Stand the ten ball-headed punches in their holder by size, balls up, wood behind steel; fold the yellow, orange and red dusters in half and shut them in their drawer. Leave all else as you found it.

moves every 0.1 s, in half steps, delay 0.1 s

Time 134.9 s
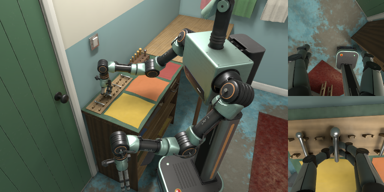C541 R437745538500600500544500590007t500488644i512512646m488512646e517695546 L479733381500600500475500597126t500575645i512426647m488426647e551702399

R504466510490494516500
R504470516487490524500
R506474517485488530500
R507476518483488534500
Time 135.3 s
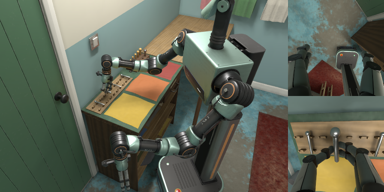C541 R437739540487599493539511591007t500488644i512512646m488512646e521696553 L479733381500600500475500597126t500575645i512426647m488426647e551702399

R506476517483488534500
R507478518483488534500
R507478518483488534500
R509480520483490534500
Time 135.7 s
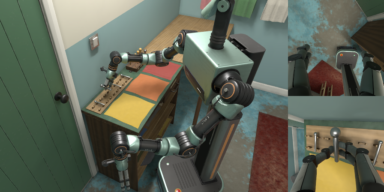C541 R438735544466592481527529592007t500488644i512512646m488512646e534692571 L479733381500600500475500597126t500575645i512426647m488426647e551702399

R510482521485490535500
R513486524486490537500
R514486525486490537500
R514488528489494537500
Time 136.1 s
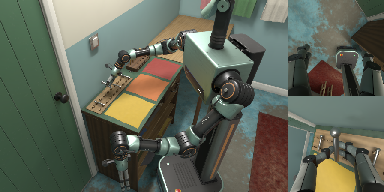C541 R439732548446578469511543590007t500488644i512512646m488512646e545680588 L479733381500600500475500597126t500575645i512426647m488426647e551701399

R513490532490496538500
R516492535492500537500
R517492537493502535500
R514490523494500525500
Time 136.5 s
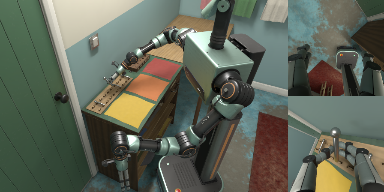C541 R441731555429560464498550587007t500488644i512512646m488512646e551662599 L479733381500600500475500597126t500575645i512426647m488426647e551701399

R510492515497500517500
R506494517501504510500
R507498521503506508500
R509496517503506508500
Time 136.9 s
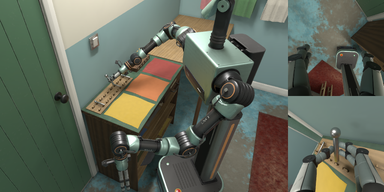C541 R443730560422551464493550586007t500488644i512512646m488512646e551655602 L479733381500600500475500597126t500575645i512426647m488426647e551701399

R509496511501504510500
R509494511501504510500
R510494513500504508500
R516494527502506516500
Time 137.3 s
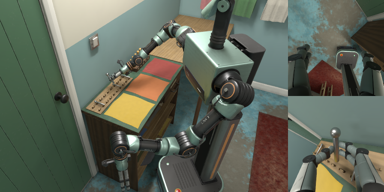C541 R444730563418546467493548587007t500488644i512512646m488512646e551653602 L479733381500600500475500597126t500575645i512426647m488426647e551701399

R524494549504514524500
R534494571509520528500
R539494580511524528500t500522489i500479490
R542494586513528527500
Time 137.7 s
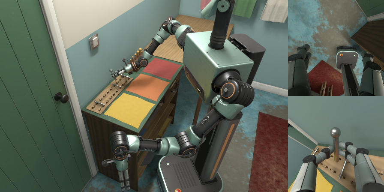C541 R449729574408534478494544590007t500488644i512512646m488512646e549647603 L479733381500600500475500597126t500575645i512426647m488426647e551701399

R546494587514530523500
R550494589516530518500
R551494590517532517500
R553496592517534514500
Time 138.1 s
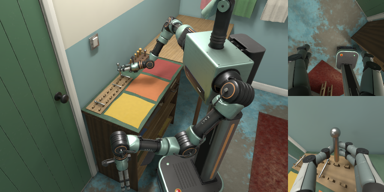C541 R458729593402521500507534594007t500488644i512512646m488512646e552647604 L479733381500600500475500597126t500575645i512426647m488426647e551701399

R556498594517536511500
R559498594517536508500
R557498593517536508500
R557498593517534506500
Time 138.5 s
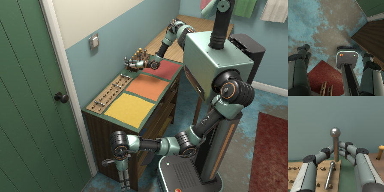C541 R469729613404512527529524593007t500488644i512512646m488512646e560650604 L479733381500600500475500597126t500575645i512426647m488426647e551701399

R559500592517534503500
R559502592517536500500
R559504594516538498500
R559506592513536499500
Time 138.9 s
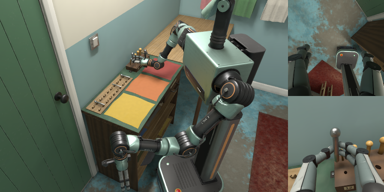C541 R481729633414506550551513585007t500488644i512512646m488512646e567654603 L479733381500600500475500597126t500575645i512426647m488426647e551701399

R559508592514536497500
R560508593513536496500
R559508589513536496500
R550512575510532496500
